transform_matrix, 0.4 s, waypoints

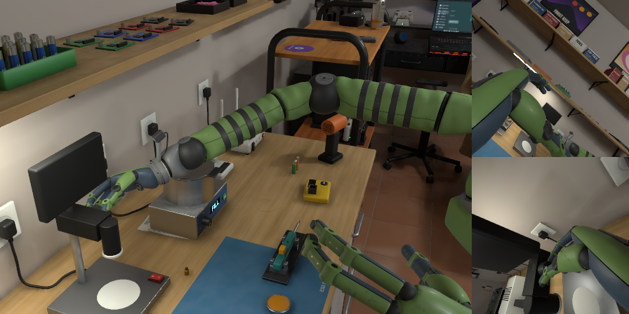R 908 -454 1011, 66 73 -15, 68 -68 -27, 15, tips 16 21 147, 15 66 143, 6 36 71. L 669 75 1226, -5 -100 -1, -92 5 -40, 118, tips 15 27 141, 23 -110 144, 6 -110 144. Camera 959 389 1535, -35 -82 -45, -92 39 0
right matrix: 0.305 0.684 0.663 0.908 -0.077 -0.676 0.733 -0.454 0.949 -0.274 -0.153 1.011; gripper: 0.015; thumb: 0.016 0.021 0.147; index: 0.015 0.066 0.143; middle: 0.006 0.036 0.071
left matrix: -0.395 -0.917 -0.050 0.669 0.007 0.052 -0.999 0.075 0.919 -0.395 -0.014 1.226; gripper: 0.118; thumb: 0.015 0.027 0.141; index: 0.023 -0.110 0.144; middle: 0.006 -0.110 0.144

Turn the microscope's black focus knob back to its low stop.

right matrix: 0.038 0.681 0.731 0.909 0.413 -0.677 0.609 -0.454 0.910 0.279 -0.307 1.011; gripper: 0.001; thumb: 0.016 0.030 0.147; index: 0.016 0.059 0.141; middle: 0.007 0.037 0.067
left matrix: -0.396 -0.917 -0.050 0.669 0.007 0.051 -0.999 0.075 0.918 -0.396 -0.014 1.226
